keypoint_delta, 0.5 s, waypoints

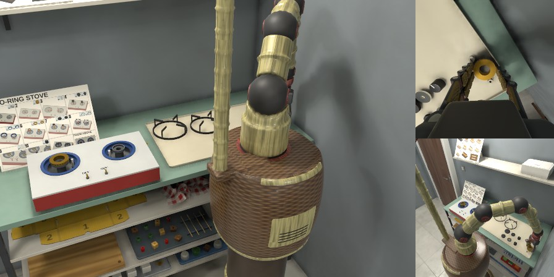R 361 1042 1737, -1 100 -1, 98 0 -20, 58. Base. Camera 1079, 0 55 84, 100 -1 0

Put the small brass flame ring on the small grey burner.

R438460474511500499488500504 B500499500
